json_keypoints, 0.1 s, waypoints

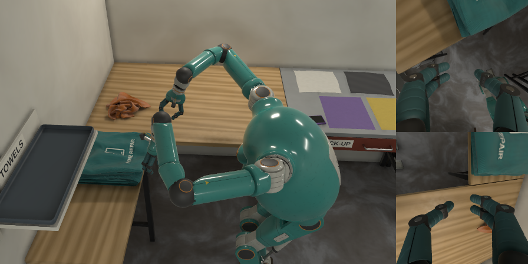R 507 -247 971, 33 0 -94, 94 0 33, 30, tips 0 -24 145, 12 23 147, -12 23 147. L 522 104 978, 18 0 -98, -49 -87 -9, 46, tips 0 32 145, 12 -31 146, -12 -31 146. Base. Camera 278 1221 2074, 5 -77 -63, -100 -6 0
{"right": {"points": [467.2, -246.7, 1084.4, 483.5, -246.8, 962.9, 530.8, -246.7, 979.6], "thumb": [0.0, -24.1, 145.3], "index": [11.5, 23.0, 146.6], "middle": [-11.5, 23.3, 146.5]}, "left": {"points": [500.5, 104.0, 1096.0, 506.1, 75.1, 975.1, 538.6, 132.4, 981.0], "thumb": [0.0, 32.3, 145.5], "index": [11.5, -31.2, 146.4], "middle": [-11.5, -31.0, 146.4]}, "base": [0.0, 0.0, 0.000]}

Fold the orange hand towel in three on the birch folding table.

{"right": {"points": [465.1, -247.4, 1083.9, 483.4, -247.3, 962.7, 530.2, -247.2, 980.1], "thumb": [0.0, -24.9, 145.3], "index": [11.5, 23.6, 146.3], "middle": [-11.5, 23.4, 146.6]}, "left": {"points": [500.1, 103.5, 1096.3, 505.8, 74.7, 975.3, 538.3, 131.9, 981.2], "thumb": [0.0, 32.4, 145.4], "index": [11.5, -31.3, 146.3], "middle": [-11.5, -31.1, 146.3]}, "base": [1.5, 0.1, -0.021]}
